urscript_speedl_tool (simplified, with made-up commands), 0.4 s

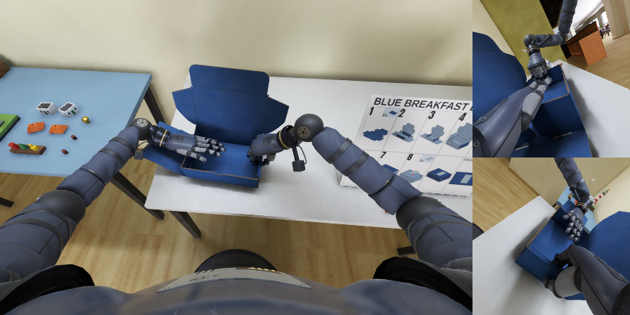R 83 594 347, 1 100 5, -99 0 14, 6, tips 15 37 124, 21 58 125, 4 58 124, -12 57 122, -27 57 109. L -131 624 364, 43 88 -21, -90 44 -1, 30, tips 56 -104 74, 27 -143 96, 5 -153 102, -18 -145 98, -40 -121 88. Base. Head -1 58. Camera 636, 0 85 53, 100 0 0

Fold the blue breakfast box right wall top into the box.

right: speedl(in_tool([0.000, 0.000, 0.000, 0.00, 0.00, 0.00]), a=5)
right: rq_move(255)
right: set_thumb([0.000, 0.000, 0.000])
right: set_index([0.000, 0.000, 0.000])
right: set_middle([0.000, 0.000, 0.000])
right: set_ring([0.000, 0.000, 0.000])
right: set_little([0.000, 0.000, 0.000])
left: speedl(in_tool([-0.002, -0.011, 0.013, 0.00, 0.00, -0.02]), a=5)
left: rq_move(176)
left: set_thumb([0.005, 0.002, 0.000])
left: set_index([0.000, 0.000, 0.000])
left: set_middle([0.000, 0.000, 0.000])
left: set_ring([0.000, 0.000, 0.000])
left: set_little([0.000, 0.000, 0.000])
set_base([0.000, 0.000, 0.000])
set_head([0.00, 0.00])
